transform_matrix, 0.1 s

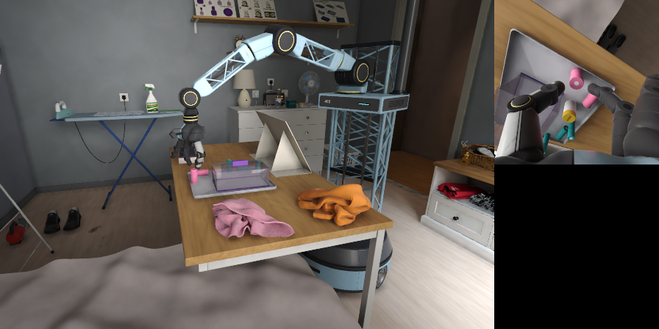R 913 -215 859, 0 0 -100, 6 -100 0, 42, tips 0 -34 175, 30 122 160, 0 31 177, -30 124 158. Base. Camera 1487 837 1223, -61 -73 -30, -77 64 0
matrix: 0.998 0.060 0.002 0.913 0.060 -0.998 -0.004 -0.215 0.001 0.004 -1.000 0.859; gripper: 0.042; thumb: 0.000 -0.034 0.175; index: 0.030 0.122 0.160; middle: 0.000 0.031 0.177; ring: -0.030 0.124 0.158
base: 0.000 0.000 0.000

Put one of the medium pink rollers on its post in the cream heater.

matrix: 0.999 0.051 -0.004 0.913 0.051 -0.999 0.001 -0.215 -0.004 -0.001 -1.000 0.839; gripper: 0.038; thumb: 0.000 -0.031 0.175; index: 0.030 0.123 0.158; middle: 0.000 0.027 0.177; ring: -0.030 0.123 0.159
